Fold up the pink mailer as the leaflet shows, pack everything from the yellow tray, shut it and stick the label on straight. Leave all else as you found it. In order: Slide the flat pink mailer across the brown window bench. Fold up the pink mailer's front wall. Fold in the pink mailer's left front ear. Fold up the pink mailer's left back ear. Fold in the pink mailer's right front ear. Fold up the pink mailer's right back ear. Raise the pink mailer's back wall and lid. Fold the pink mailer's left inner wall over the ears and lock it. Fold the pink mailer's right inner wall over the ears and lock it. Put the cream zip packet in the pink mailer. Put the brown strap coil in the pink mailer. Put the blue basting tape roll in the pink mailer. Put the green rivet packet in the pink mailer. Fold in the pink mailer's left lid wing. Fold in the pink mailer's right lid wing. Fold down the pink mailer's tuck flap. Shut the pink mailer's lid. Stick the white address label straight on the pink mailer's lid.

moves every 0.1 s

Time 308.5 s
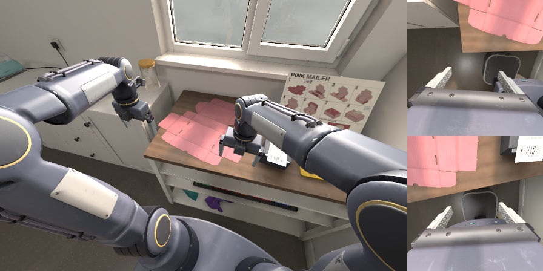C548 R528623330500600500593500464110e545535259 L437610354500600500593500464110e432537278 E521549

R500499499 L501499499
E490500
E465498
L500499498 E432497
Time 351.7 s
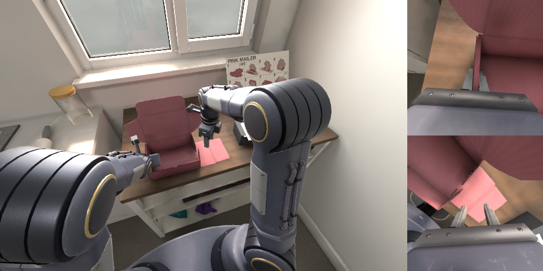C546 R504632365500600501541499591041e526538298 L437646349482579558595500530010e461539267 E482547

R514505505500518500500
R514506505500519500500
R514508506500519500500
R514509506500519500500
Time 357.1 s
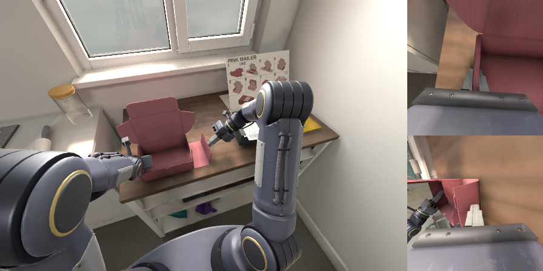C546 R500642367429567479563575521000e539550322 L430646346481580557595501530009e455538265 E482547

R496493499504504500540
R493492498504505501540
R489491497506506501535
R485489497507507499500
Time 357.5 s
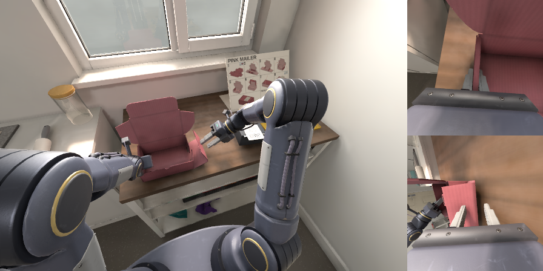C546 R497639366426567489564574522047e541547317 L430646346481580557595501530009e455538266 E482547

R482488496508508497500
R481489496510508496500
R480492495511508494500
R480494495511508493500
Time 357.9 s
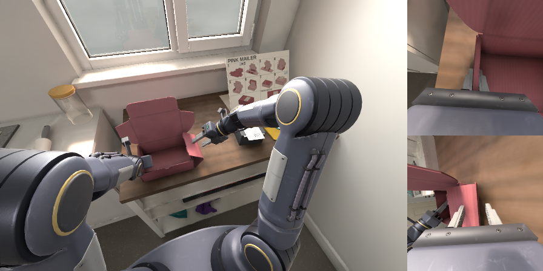C546 R489635365431572508571566524048e543540305 L430646346481580557595501531009e455538266 E482547

R480496494512507492500
R481498494511506491500
R482498495511506491500e492493482
R484498496511505492500e489494484
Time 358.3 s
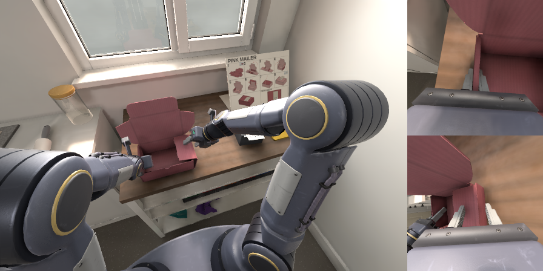C546 R481634363442577527581552527048e542537296 L430646346481580557595501530009e455538266 E482547

R486501496511504491500
R489504497511504489500
R493508498512503487500
R496511498512502486500
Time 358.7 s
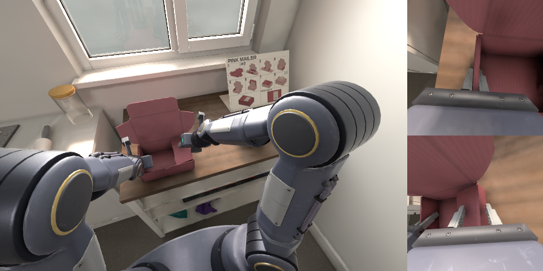C546 R477636362456579543589533530048e534535290 L430646346481580557595501530009e455538266 E482547

R499513499511502485500
R502513501510502484500
R507512503510501484500
R511510503509500484500
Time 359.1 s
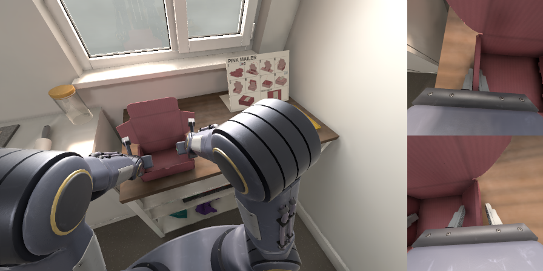C546 R478641363476579556595507532048e514537281 L430646346482580557595500530009e455538266 E482547

R509507502506500490500
hold
R502502500500501499500
hold
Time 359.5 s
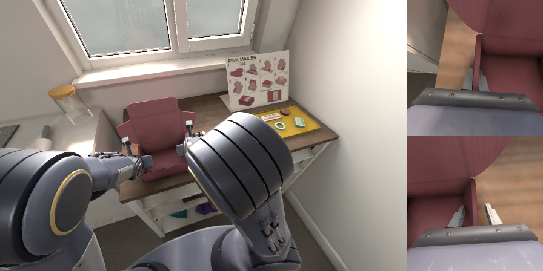C546 R480642363480578559595500531048e507539277 L430646346482580557595500530009e455538266 E482547

hold
R502500500499500500460
hold
hold
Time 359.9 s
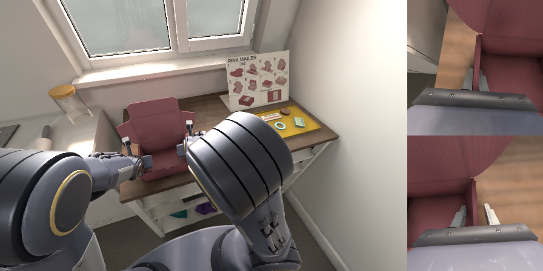C546 R480642363480579559595500532035e507539277 L430646346482580557595500530009e455538266 E482547

hold
R502500500
hold
R502501500501500498500
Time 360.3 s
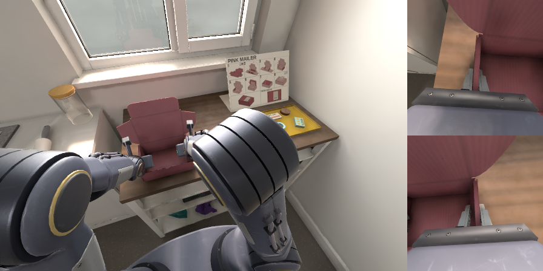C546 R479642363479579558595502531020e508538278 L431646346482580558596500530009e455538266 E482547

R502500500
R502499500
R502499500
R502499500
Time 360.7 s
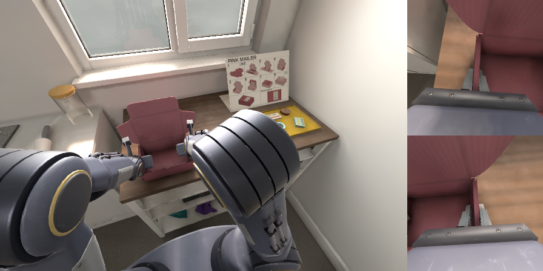C546 R480641363479579558595502531018e508538278 L431646346482580558595500530009e455538266 E482547

R502498500
R501498500
hold
hold
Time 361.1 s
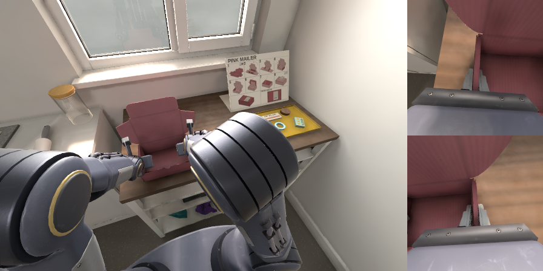C546 R480641363480579558595501531015e508539277 L431646346482580558595500530009e455538266 E482547

hold
R501499499
R501498499
hold
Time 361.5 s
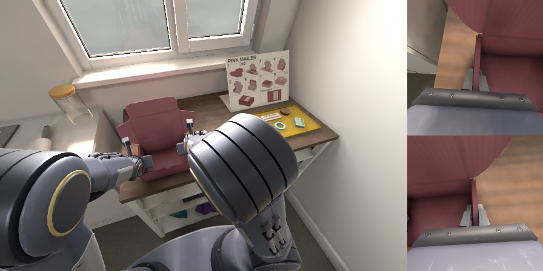C546 R480640363480579558595501531013e507539276 L431646346482579558595499530009e455538266 E482547

hold
R500499499
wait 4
R500499498
hold
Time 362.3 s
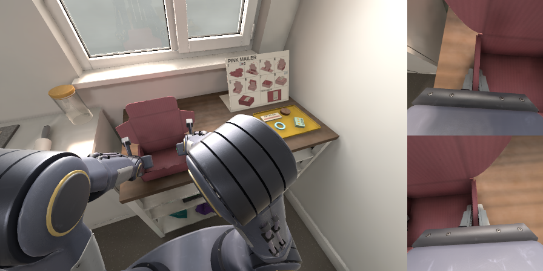C546 R480640363480579559595501531013e507539276 L431646346483579558595499530009e454538266 E482547

hold
hold
R500498498
hold
R500498499
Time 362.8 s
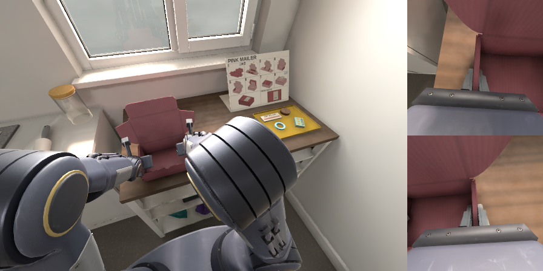C546 R480640363480578559595500531012e507539275 L431646346483579558596499529009e454538266 E482547

hold
hold
R500506499500500499490
R500512498
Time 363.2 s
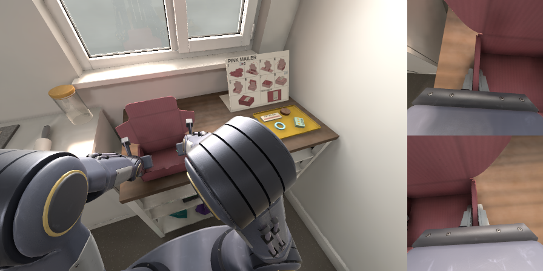C546 R480641363481579559595500531012e506539276 L431646346483579558595499530009e454538266 E482547

R500514498 L499504499
R501514498 L500505500
R501517498 L500506500
R499520497498499499495 L500508500
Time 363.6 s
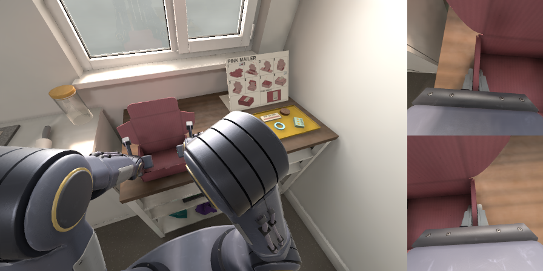C546 R480643364481577560595499531010e506539279 L430647347482580557595500530009e454538267 E482547

R499521498498499500495 L500510500
R499523498498499500495 L500512500
R499523498 L500513500
R499522498 L500514500
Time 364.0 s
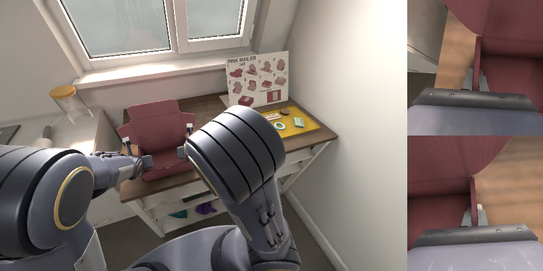C546 R480645364480577560595500531010e506540283 L430647347482580557595500530009e454538268 E482547

R499519498 L500515500
hold
hold
R499518498
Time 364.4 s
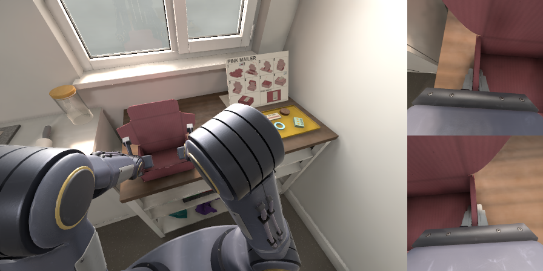C546 R480646365480577560595500531009e506540283 L430647347482580557595500530009e454538268 E482547

hold
hold
R499507498498499499540 L500503501502499501533
R499496498498499499540 L499492502
